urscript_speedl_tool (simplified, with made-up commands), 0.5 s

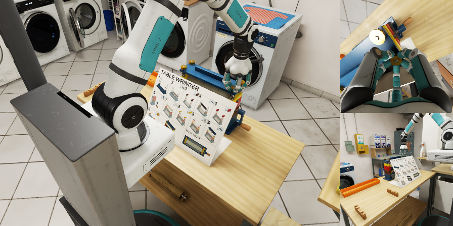R 275 618 858, 0 100 0, -62 0 -78, 24, tips 0 -21 147, 18 -6 147, 10 16 146, -11 16 147, -19 -6 147. Base. Camera 879, 0 67 75, 100 1 0

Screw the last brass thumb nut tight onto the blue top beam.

speedl(in_tool([-0.001, -0.001, -0.001, 0.00, 0.00, -0.75]), a=5)
rq_move(203)
set_thumb([0.000, -0.015, 0.001])
set_index([0.016, -0.005, 0.001])
set_middle([0.011, 0.013, 0.001])
set_ring([-0.008, 0.015, 0.001])
set_little([-0.016, -0.006, 0.002])
set_base([0.000, 0.000, 0.000])
